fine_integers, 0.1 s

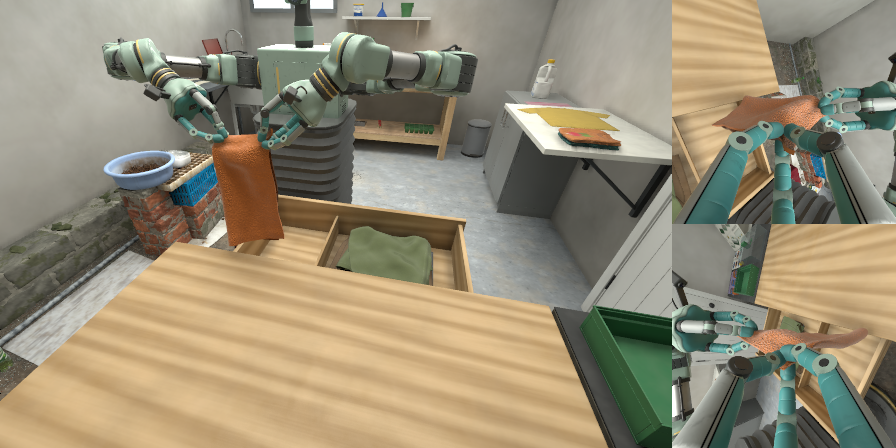R 554 -22 1133, 21 80 -57, -24 -52 -82, 0, tips 0 -4 145, 8 -2 146, -5 9 147. L 554 86 1134, 24 -72 -65, 26 -60 76, 2, tips 0 8 147, 9 -4 148, -7 -7 148. Base. Camera 1144 382 1358, -80 -19 -57, -24 97 1
55379,-2235,113326,-21434,3812,-872,0,0,-409,14506,845,-176,14612,-496,871,14722,55376,8608,113383,22408,4233,1380,247,0,816,14721,864,-406,14777,-726,-687,14791,0,0,0

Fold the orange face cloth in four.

54321,-2322,113097,-21442,3811,-870,4695,0,2428,12295,-3032,-1733,10905,3070,-1789,10814,54310,8640,113152,22409,4229,1363,4824,0,-2477,12214,-3101,1722,10835,3036,1785,10765,-3,3,0
